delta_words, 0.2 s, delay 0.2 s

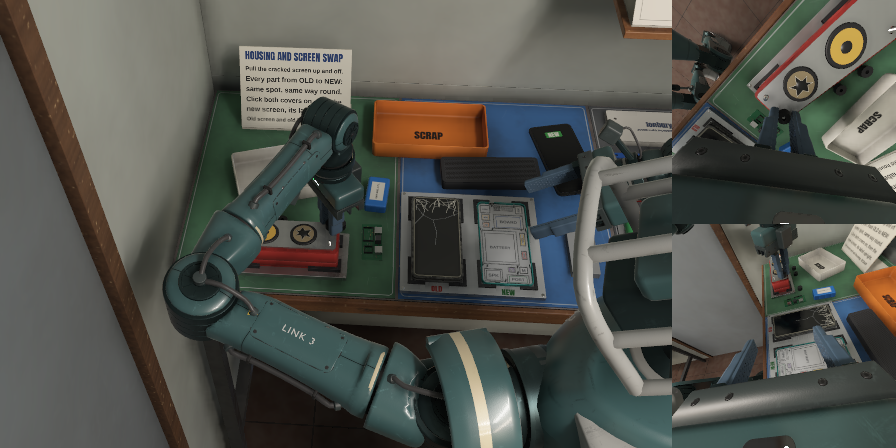R 290 863 734, -86 51 5, 6 0 100, 78. L -10 939 772, 0 100 0, -53 -1 85, 16. Base. Camera 1010, 0 77 63, 100 0 0

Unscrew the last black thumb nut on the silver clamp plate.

R tipaway 0 L away 1 cw 24 open 15 B500500500
